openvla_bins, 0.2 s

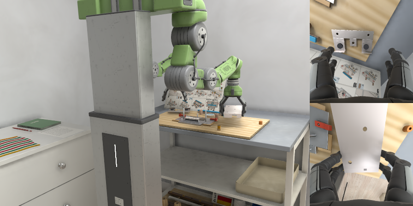R 408 52 1564, 4 98 20, 96 2 -29, 83, tips 18 -50 147, 18 49 147, -18 49 147, -18 -50 146. L 130 -28 1961, 4 98 21, -97 -1 24, 126, tips 18 74 147, 18 -74 146, -18 -74 147, -18 74 147. Base. Camera 485, -5 -98 -21

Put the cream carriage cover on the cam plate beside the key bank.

117 112 135 126 101 122 138 128 128 128 128 128 128 128 128 128 128 128 128 128 128 128 128 128 128 255 128 128 128 128 128 128 128 128 128 128 128 128 128 128 128
